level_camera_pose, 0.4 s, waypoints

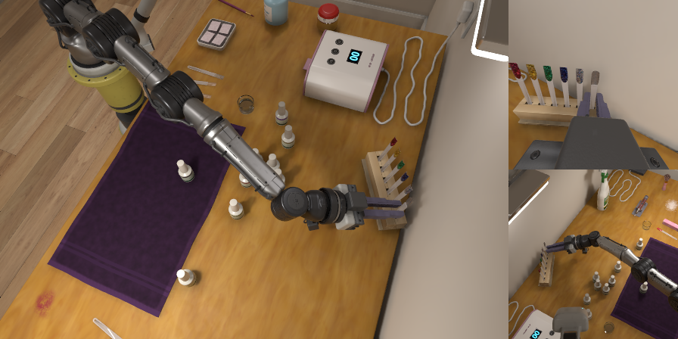R 240 692 240, 92 39 8, 8 0 -100, 11. Camera 775, -7 89 44, 100 7 0
R560673310592539508508500400011

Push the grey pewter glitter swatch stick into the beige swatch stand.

R559672310592538508508500400026
